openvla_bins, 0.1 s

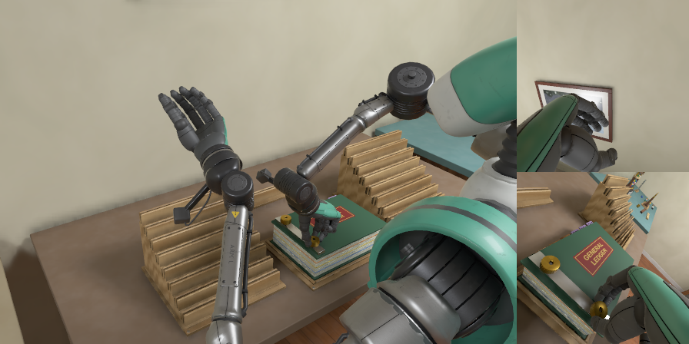R 131 157 1050, -1 88 48, 71 -34 62, 19, tips 15 29 124, 23 62 125, 6 64 126, -10 42 56, -22 42 51. L -158 -125 780, -61 -78 -11, -4 17 -98, 34, tips 15 -22 125, 21 -71 125, 4 -72 126, -13 -72 121, -28 -74 110. Base. Camera 738, 2 -88 -48

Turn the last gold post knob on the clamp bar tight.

128 128 128 128 119 123 47 128 124 129 128 130 129 128 131 129 128 128 128 128 128 128 128 128 128 128 128 128 90 128 128 128 128 128 128 128 128 128 128 128 128 128 128 128 128 128 128
